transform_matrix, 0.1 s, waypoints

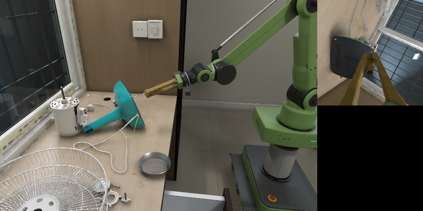R 349 -811 191, 30 -90 -31, 64 -5 77, 10. Camera 1252 -644 606, -88 -12 -46, -13 99 0
matrix: 0.710 0.636 0.304 0.349 0.428 -0.048 -0.902 -0.811 -0.559 0.771 -0.306 0.191; gripper: 0.010

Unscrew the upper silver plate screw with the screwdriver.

matrix: 0.236 0.923 0.303 0.346 0.389 0.196 -0.900 -0.814 -0.890 0.331 -0.313 0.188; gripper: 0.000
